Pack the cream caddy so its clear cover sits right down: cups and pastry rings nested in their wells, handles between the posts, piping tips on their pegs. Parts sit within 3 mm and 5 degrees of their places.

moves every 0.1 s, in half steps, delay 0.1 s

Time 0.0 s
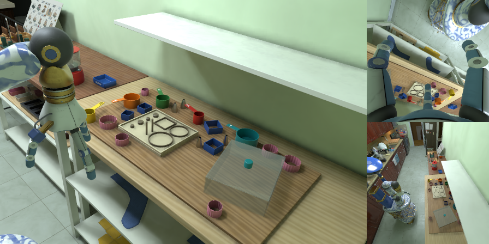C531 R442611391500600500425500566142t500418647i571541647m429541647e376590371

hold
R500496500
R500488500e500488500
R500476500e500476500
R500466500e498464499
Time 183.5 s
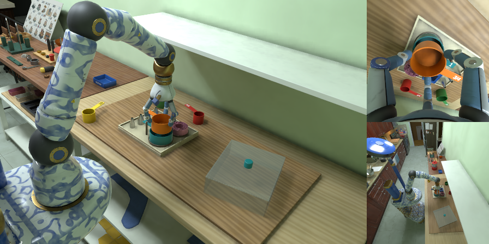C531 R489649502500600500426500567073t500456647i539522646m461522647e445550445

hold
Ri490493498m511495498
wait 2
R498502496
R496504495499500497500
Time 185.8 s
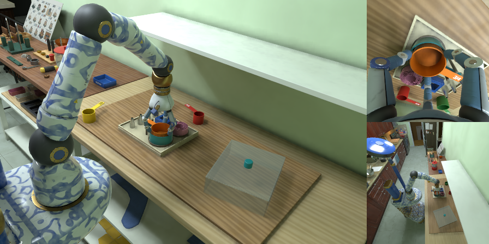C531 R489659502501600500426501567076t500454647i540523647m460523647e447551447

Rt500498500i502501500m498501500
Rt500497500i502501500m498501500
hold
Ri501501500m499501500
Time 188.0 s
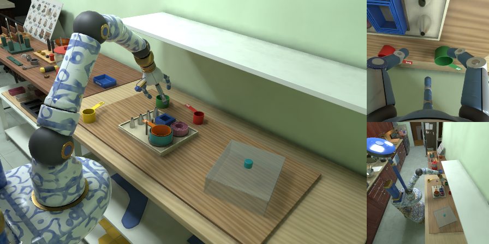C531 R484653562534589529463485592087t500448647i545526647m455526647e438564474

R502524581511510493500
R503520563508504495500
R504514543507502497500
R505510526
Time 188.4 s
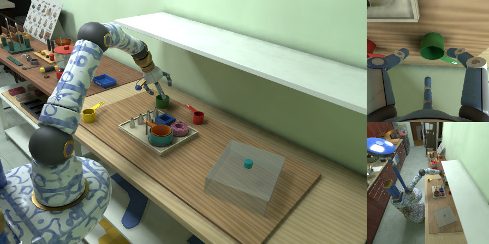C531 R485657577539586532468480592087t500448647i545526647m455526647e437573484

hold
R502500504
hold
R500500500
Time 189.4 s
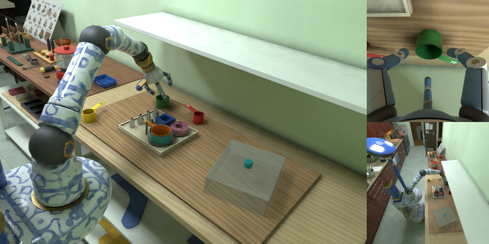C531 R485659578539587532467481593086t500449647i544525647m456525647e438575486

R499522502484502511500t500502500i498499500m502499500
R502526504477502514500t500506499i493496499m507496499
R504528505476502516500t500501500i498499500m502499500
R504528505480502514500t500505499i494497499m507496499
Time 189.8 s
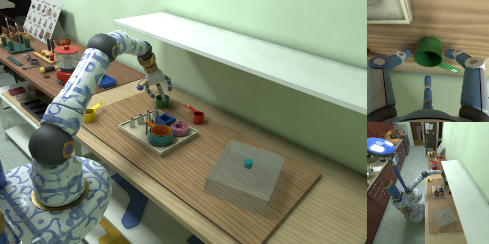C531 R485664578531593518470491595074t500454646i539522646m461522646e443585491

R503524502484502511500t500499500i503502500m498501500
R502518501
R502512501496500502500
R500506500
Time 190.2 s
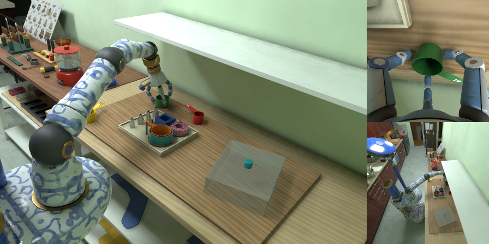C531 R485668578526596511471497596077t500453646i541524646m460523646e445594495

hold
R501500498
hold
Rt500503500i498499500m502499500
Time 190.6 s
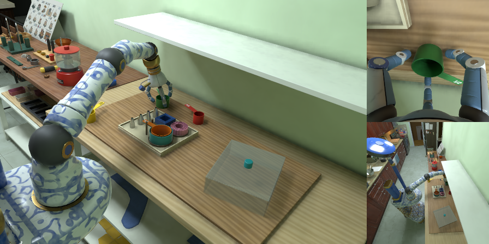C531 R485669578526596511471497596078t500453646i541524646m460523646e445595495

Rt500508500i493496500m507496500
Rt500512500i490494500m510494500
Rt500503500i497498500m502499500
Rt500503499i495497499m505497499
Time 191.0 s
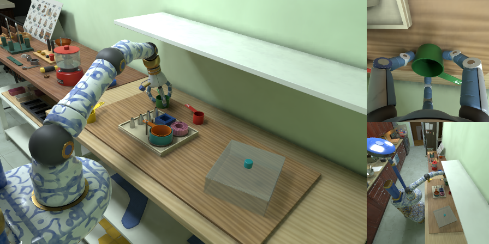C531 R485669578526596511471497596064t500461646i535520647m465520647e445595495

Rt500506499i490494498m510494498
R500498500t500511498i486492496m514492496
R500490500
R497482498
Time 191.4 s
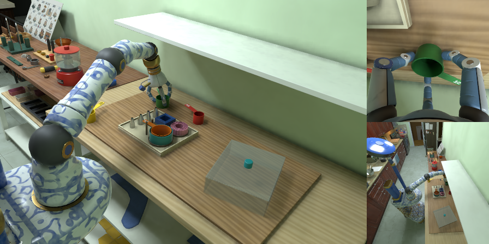C531 R485667578526596511471497596060t500462646i534519646m467518646e445594495

R485480491m512494497
R469484481499500502500
R446484469498500503500
R427484458
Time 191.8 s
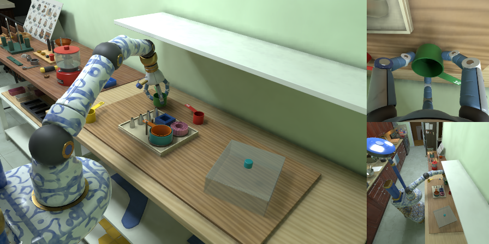C531 R479665575525596510471497596060t500462646i534519646m467519646e442586492

R416488449499498502500
R412494444
R414500445497498501500
R423504450498498499500
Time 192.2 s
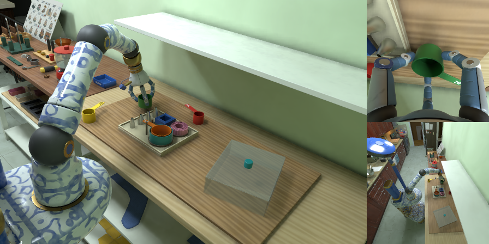C531 R459663563525596511469497595060t500462646i534519646m467519646e433571484

R438506460
R455506470500500500500
R474508484500500500500
R490512494
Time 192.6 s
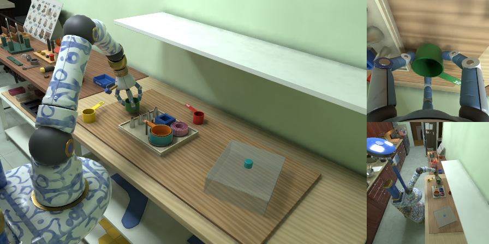C531 R451665557525596511469497595060t500462646i534519646m467519646e428566480

R497508498
hold
hold
hold
hold
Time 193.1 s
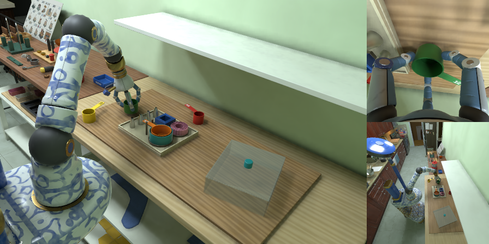C531 R451666557525596511469497595060t500462646i534519646m467519646e428566480

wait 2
R502506501499500502500
R502512501
R502514501497500501500
R500510500497500501500
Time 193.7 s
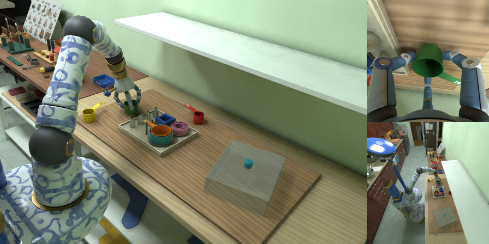C531 R451668558525596509469499595060t500462646i534519646m467519646e428568481

hold
hold
R501500498
hold
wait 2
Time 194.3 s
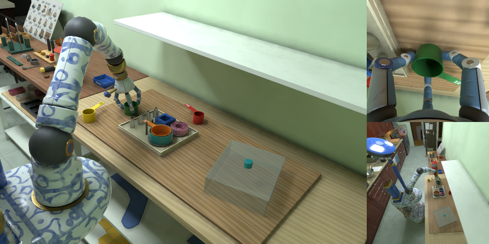C531 R451669557524597509469499595060t500462646i534519646m467519646e428568482

R500500500t500505499i494496499m506497499
Rt500499500i499500500m501500500
R500502500i501500500m499500500
Rt500499500i501501500m499501500
Rt500498500i502501500m498501500
R500498500t500497500i502501500m498501500
R500486500t500495500i504502500m496502500
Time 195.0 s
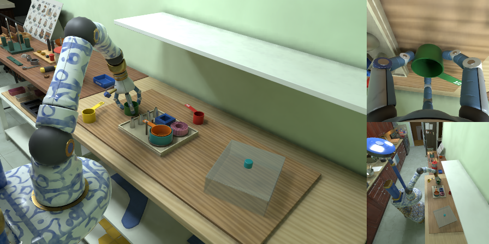C531 R451669557524597509469499595066t500459646i537521646m465520646e428568482

R500474500i503502500m497502500
R500460500i501501500
R500454500499500502500
R502464501496500510500
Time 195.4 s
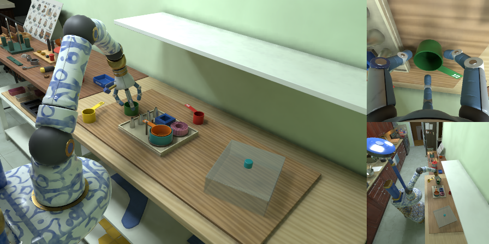C531 R451662557524597509469499595073t500455646i539522646m462522646e428566479

R504484500492500516500
R504502500490500524500
R503506502489502529500
R503506502492502525500
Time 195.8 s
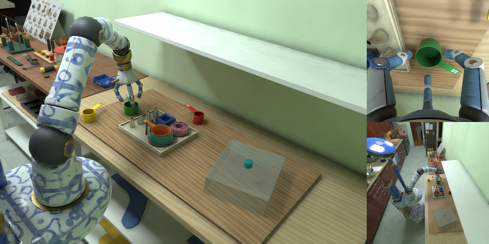C531 R451660557509600503470500595073t500455646i539522646m462522646e435569481

R502502501494500517500
R500500500498500511500
R500500500500500504500
hold
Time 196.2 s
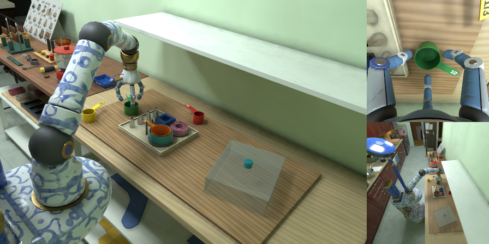C531 R452661558500600500470500595073t500455646i539522646m462522646e439571482

hold
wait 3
R501506498
R502512497
R502514497
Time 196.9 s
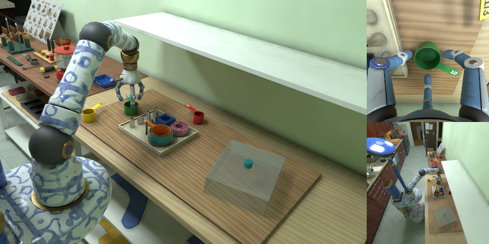C531 R452662557500600500470500595073t500455646i539522646m462522646e439571482

R501510498
R500506500
hold
hold
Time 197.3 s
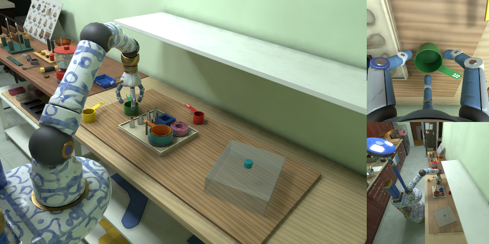C531 R452664557500600500470500595073t500455646i539522646m462522646e439572482

hold
Rt500505500i495497500m505498500
Rt500511500i490495500m510495500
Rt500512500i490494500m510494500
Rt500512500i490494500m510494500
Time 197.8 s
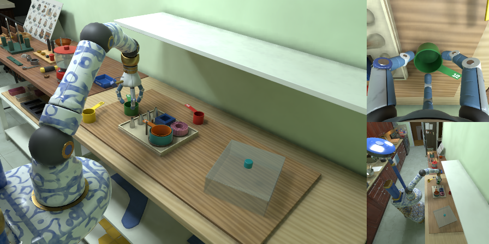C531 R452664557500600500470500595055t500465647i531518647m469518647e439572482

Rt500501500i499499500m501499500
Rt500505498i493496498m507496498
Rt500507498i490495497m509494497
Rt500508498i489494497m511494497
Rt500507498i488494496
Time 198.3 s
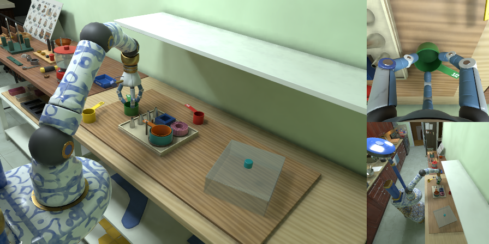C531 R452663557500600500470500595048t500470646i529516646m471516646e439572482

Rt500508498m512494496
R501496498
R501482498
R505462491500496500500
R515446476500492500500
R530438455500486500500
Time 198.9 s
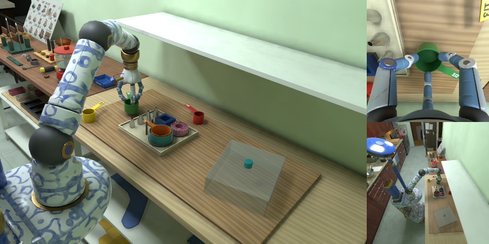C531 R454655554500600501466500594048t500470646i529516646m472516646e439568479

R542436435499480502500
R553442422501476503500
R557450415501474503500
R559460412500474500500
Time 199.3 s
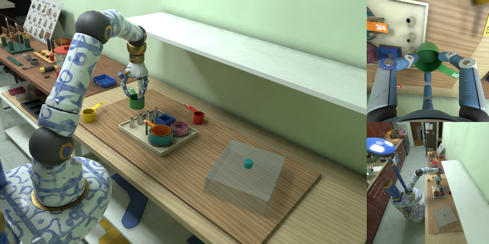C531 R463645540499600501453498588048t500470646i529516646m472516646e442558465

R560470410498474499500
R562478407498476499500
R563484405499476502500
R562492407499478502500
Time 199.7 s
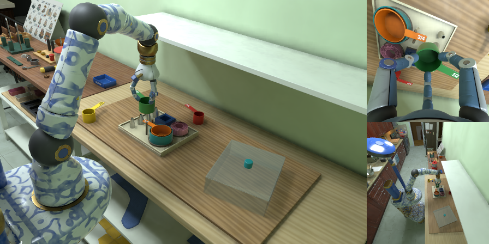C531 R476640521499600501438498578048t500470646i529516646m472516646e442551451

R562502411498478499500
R555512421497482498500
R544520436497486498500
R529526457498490499500
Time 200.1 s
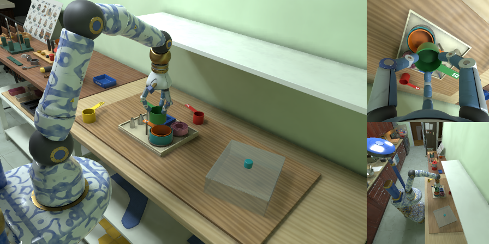C531 R487642504499600500428499569048t500470646i529516646m472516646e443549444

R515524479499494497500
R505518491
hold
hold
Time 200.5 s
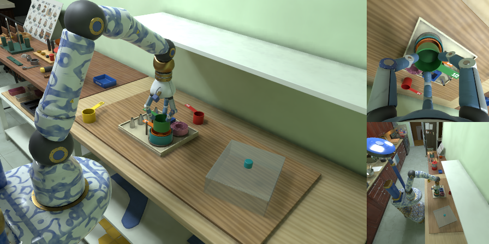C531 R489646501500600500426500567048t500470646i529516646m472516646e444549443

hold
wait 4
R499502502
R496504502499500497500
R496506502
